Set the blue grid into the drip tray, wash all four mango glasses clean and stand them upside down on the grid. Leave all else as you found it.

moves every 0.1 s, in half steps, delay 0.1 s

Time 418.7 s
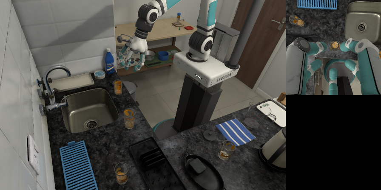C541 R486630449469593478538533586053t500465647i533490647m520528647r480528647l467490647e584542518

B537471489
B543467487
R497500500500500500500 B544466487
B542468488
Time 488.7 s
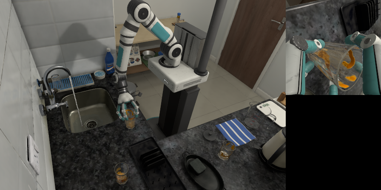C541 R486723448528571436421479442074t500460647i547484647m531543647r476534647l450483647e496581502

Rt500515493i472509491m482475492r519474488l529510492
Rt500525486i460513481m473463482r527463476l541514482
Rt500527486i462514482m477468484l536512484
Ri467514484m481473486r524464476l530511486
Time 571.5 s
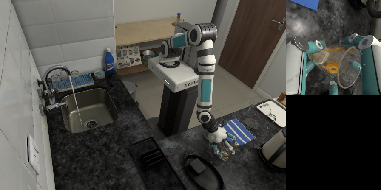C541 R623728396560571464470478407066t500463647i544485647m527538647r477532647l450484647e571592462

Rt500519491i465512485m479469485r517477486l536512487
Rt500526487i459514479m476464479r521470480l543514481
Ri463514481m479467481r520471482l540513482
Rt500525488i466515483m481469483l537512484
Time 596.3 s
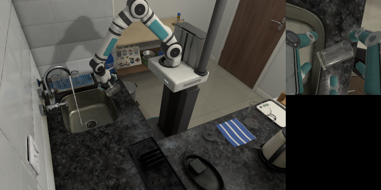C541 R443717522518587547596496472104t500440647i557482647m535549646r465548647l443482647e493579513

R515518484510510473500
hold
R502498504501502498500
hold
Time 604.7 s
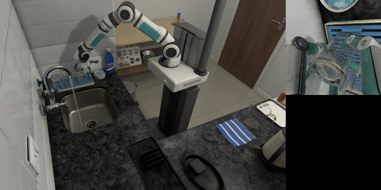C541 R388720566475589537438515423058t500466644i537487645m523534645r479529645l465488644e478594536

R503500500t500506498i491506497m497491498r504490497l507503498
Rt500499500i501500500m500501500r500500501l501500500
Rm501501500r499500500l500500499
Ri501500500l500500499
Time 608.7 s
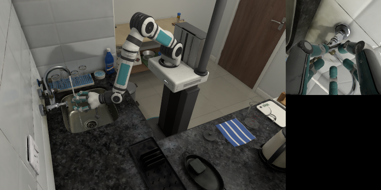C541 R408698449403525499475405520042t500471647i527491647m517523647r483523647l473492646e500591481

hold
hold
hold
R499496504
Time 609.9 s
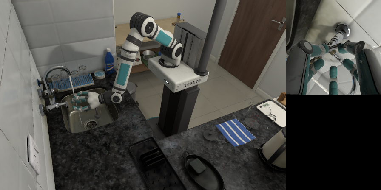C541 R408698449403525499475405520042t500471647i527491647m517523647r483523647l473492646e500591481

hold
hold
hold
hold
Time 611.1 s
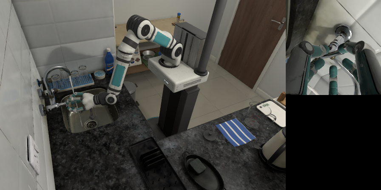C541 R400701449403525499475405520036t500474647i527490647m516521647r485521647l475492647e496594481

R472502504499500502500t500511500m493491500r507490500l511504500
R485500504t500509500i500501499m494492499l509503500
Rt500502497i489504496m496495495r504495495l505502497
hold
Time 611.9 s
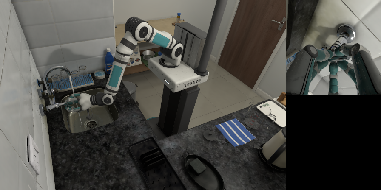C541 R396702450403526500475405520015t500484644i519492646m508514645r492511644l482494644e494597482

R488488499467496488500l505502499
R486486502452496481500
R486484505441498476500
R485484506438498473500
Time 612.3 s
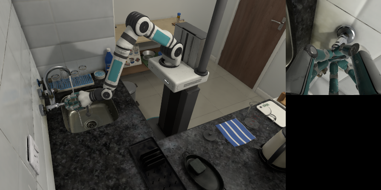C541 R396701450407536492464418544015t500484644i518490646m509513644r492512644l482495644e495592486

R484486508438498473500
R484488508439498475500
R484490508442498477500
R484492508447498478500
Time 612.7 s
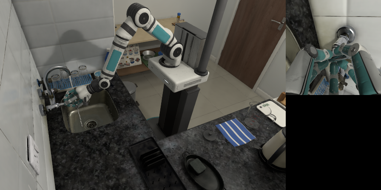C541 R395699452416547473451454574015t500484644i518490646m509513644r493512644l482495644e495585496

R484494508450498480500
R484496508450498480500
R484498508447498481500
R484500508444500478500
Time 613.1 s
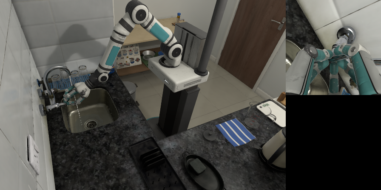C541 R394699453424548456446492584015t500484644i519490646m509513644r493512644l482495644e493583503

R484500508442500477500
R484502505450500480500
R486502502459500485500
R487500500476500492500
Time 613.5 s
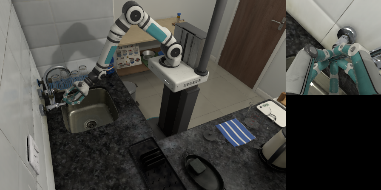C541 R394699455431540440448531580014t500484644i518488646m509513644r493512644l483495643e487586509

Ri496508497m499498499r499497499l504500500
R490498497499500504500t500497500i499508498m501501500r497500500l500499501
R491498496505500506500t500491502i505506500m505507502r493506502l494497503
R496500499505502504500t500488502i511504502m508511503r491510503l490498502
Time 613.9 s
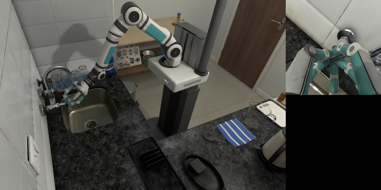C541 R393699455432538437448535578016t500483644i516488644m509513644r493513643l483493644e486588510

R497498500t500490502i511503502r490511504l489498502
Ri509502501r490512504l490499501
Ri505501501m502503500r494506502l493499501
Ri501500500r499501500l496500501
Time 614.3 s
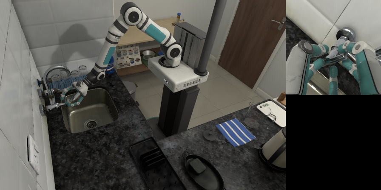C541 R392699454431539439448533579041t500472647i528491646m516523647r483524647l472491646e486588509

Rl501500500
R504496501
Ri499500500
R504498501
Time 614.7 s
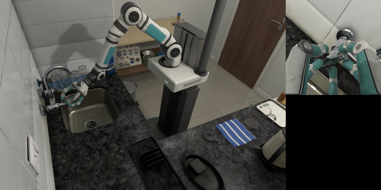C541 R392699454431539438448534579042t500471647i528491647m517523646r482524647l471491647e486588509

Rl501500500
R502498501
hold
hold
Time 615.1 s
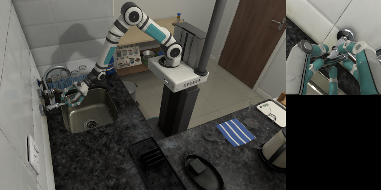C541 R392699454431539438448534579042t500471647i528491647m517523646r482524647l472491647e486587509

hold
hold
hold
hold
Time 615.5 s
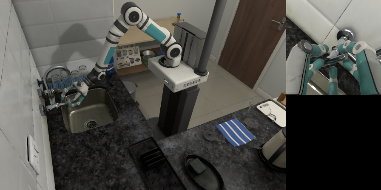C541 R392699454431539438448534579042t500471647i528491647m517523646r482524647l472491647e486587509

R521486518
R541476535t500498500i501499500m501501500r499501500l499500500
R553468549504500501500t500495500i504500499m503504500r497504500l495498500
R558464556513500502500t500491500i507501498m505507500r495507500l492497500
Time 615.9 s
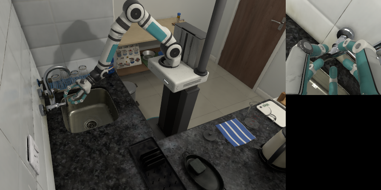C541 R398696459431539439448533579043t500470647i529489647m517524646r482524647l472491647e489584511

R561456558534498505500t500489500i510498500m507509500r494509500l490497500
R563450559557498507500t500489500i511497500m507510500r493509500l489497500
R559450554565494506500t500489500i511496500m507510500r493510500l488496500
R552456544565492503500t500489500i511496500m507510500r493510500l488496500
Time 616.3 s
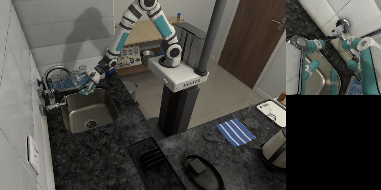C541 R411686472430552452446505584067t500458647i540487647m524533647r476534647l461487647e505570517

R549462539563486499500t500491500i509497500m506508500r494508500l490497500
R560462530564476491500
R565458526565470486500
R555456536565470486500
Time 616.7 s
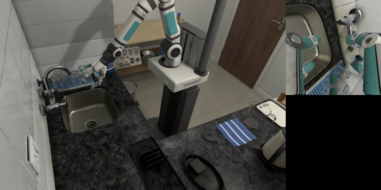C541 R423679480437572472434469569088t500448647i549484646m530542647r469542647l450484647e526561521

R542456544561472485500
R539462534552472481500
R541468525542472477500
R538474519534472475500
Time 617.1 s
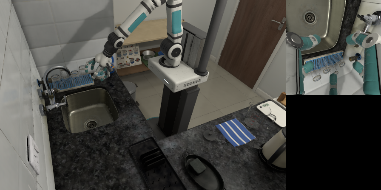C541 R434671488450586493418456537089t500448647i550484646m531543646r469543647l450484647e540558525

R533478512524476478500
R520486507514484485500
hold
hold
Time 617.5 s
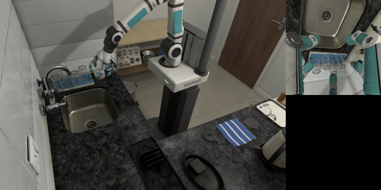C541 R440667490462593500409463517089t500447647i550484646m531543646r469543647l450484647e543557527

hold
R502498501
hold
hold
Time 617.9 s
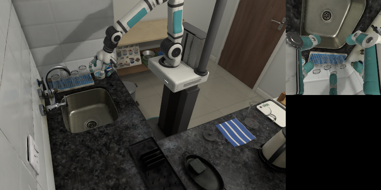C541 R440667490462593500409463517089t500447647i550484646m531543646r469543647l450484647e543557527

hold
hold
hold
hold
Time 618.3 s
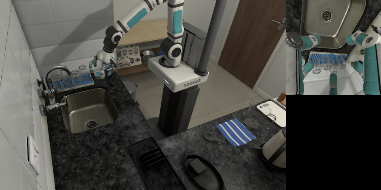C541 R440667490462593500409463517089t500447647i550484646m531543646r469543647l450484647e543557527

hold
hold
hold
hold
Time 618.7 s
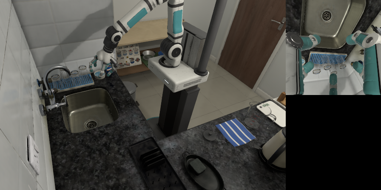C541 R440667490462593500409463517089t500447647i550484646m531543646r469543647l450484647e543557527

hold
hold
hold
hold
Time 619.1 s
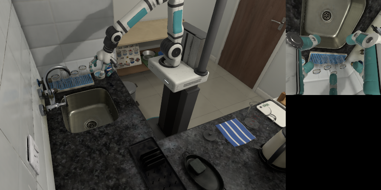C541 R440667490462593500409463517089t500447647i550484646m531543646r469543647l450484647e543557527

done
